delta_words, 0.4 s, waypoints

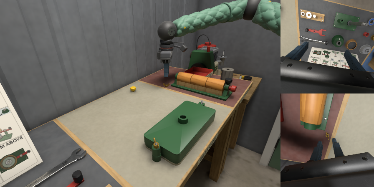R 119 291 795, 0 100 0, -26 0 -96, 30. L -271 91 143, 0 100 0, -71 0 -70, 110. Camera 366, -3 45 89, 100 7 0

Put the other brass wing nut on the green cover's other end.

R down 61 near 1 ccw 7 L right 0 tipaway 0
